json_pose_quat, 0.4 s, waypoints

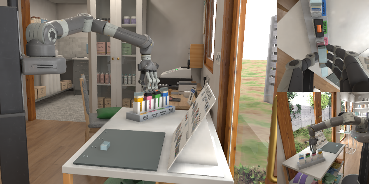R 659 17 174, 0 -16 -99, 25 -96 16, 22, tips 0 -24 175, 30 18 178, 0 22 178, -30 21 177. Base. Camera -69 -1455 438, 41 90 -17, 91 -41 1
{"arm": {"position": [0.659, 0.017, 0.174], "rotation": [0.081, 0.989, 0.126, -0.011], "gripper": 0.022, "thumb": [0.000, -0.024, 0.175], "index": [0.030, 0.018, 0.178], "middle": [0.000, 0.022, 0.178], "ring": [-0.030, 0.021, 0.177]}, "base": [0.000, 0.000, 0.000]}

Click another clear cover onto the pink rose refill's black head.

{"arm": {"position": [0.659, 0.015, 0.166], "rotation": [0.030, 0.991, 0.128, 0.000], "gripper": 0.006, "thumb": [0.000, -0.008, 0.169], "index": [0.030, 0.010, 0.175], "middle": [0.000, 0.012, 0.174], "ring": [-0.030, 0.013, 0.175]}}
